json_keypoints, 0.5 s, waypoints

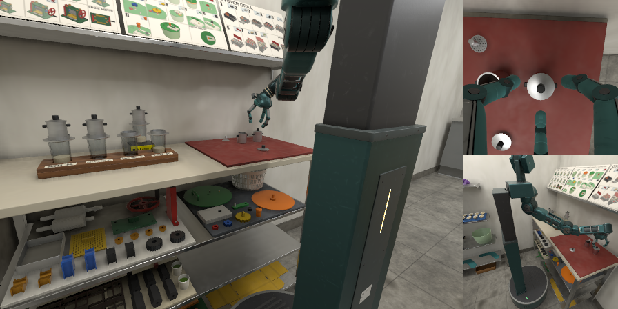R 610 -313 120, 26 0 -97, -47 -87 -13, 68, tips 0 -42 153, 37 21 153, -37 21 152. Base. Camera -342 496 266, 80 -54 -26, -55 -84 3
{"arm": {"points": [578.4, -312.8, 235.9, 630.6, -274.5, 125.7, 588.9, -351.4, 114.5], "thumb": [0.0, -42.4, 152.8], "index": [36.7, 21.2, 152.6], "middle": [-36.8, 21.2, 152.4]}, "base": [0.0, 0.0, 0.000]}

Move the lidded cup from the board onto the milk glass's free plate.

{"arm": {"points": [578.1, -312.2, 188.5, 630.5, -275.0, 78.1, 587.5, -350.2, 66.9], "thumb": [0.0, -41.0, 152.8], "index": [35.3, 20.7, 152.5], "middle": [-35.8, 20.7, 152.3]}}
